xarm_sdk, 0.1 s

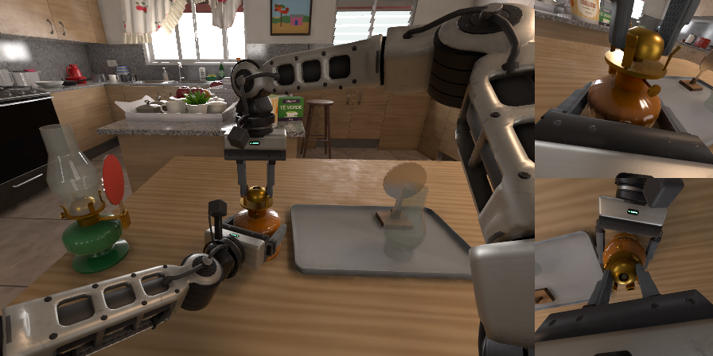R 474 -313 942, 0 0 -100, 64 77 0, 41. L 479 -320 855, 47 -87 -17, -88 -47 -1, 99. Base. Head -38 25. Camera 113 -57 1177, 71 -56 -42, -62 -79 0
right.set_servo_cartesian([474.4, -313.3, 942.0, -179.9, -0.1, 140.0])
right.set_gripper_position(320)
left.set_servo_cartesian([479.1, -320.3, 854.9, -178.2, -80.3, -63.5])
left.set_gripper_position(765)
base.move(0.0, 0.0, 0.0)
head.move(-38.1, 25.1)

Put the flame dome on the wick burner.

right.set_servo_cartesian([474.3, -313.3, 937.0, -179.9, -0.1, 140.0])
right.set_gripper_position(259)
left.set_servo_cartesian([479.0, -320.4, 854.8, -178.5, -80.2, -63.3])
left.set_gripper_position(695)
